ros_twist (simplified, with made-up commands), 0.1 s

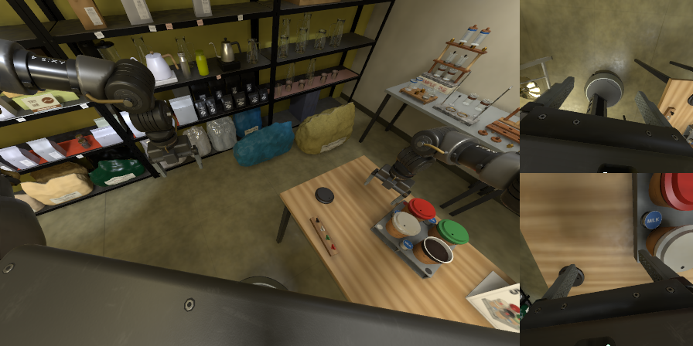R 576 -432 145, 0 0 -100, -70 -72 0, 110. L 449 330 312, 0 0 -100, 44 -90 0, 110. Base. Camera 123 11 775, 60 9 -80, 15 -99 0

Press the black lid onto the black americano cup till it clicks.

right_twist: {linear: {x: 0.039, y: 0.196, z: -0.102}, angular: {x: 0.00, y: 0.00, z: 0.00}}
right_gripper: {position: 0.110}
left_twist: {linear: {x: 0.000, y: 0.000, z: 0.000}, angular: {x: 0.00, y: 0.00, z: 0.00}}
left_gripper: {position: 0.110}
cmd_vel: {linear: {x: 0.000, y: 0.000}, angular: {z: 0.00}}
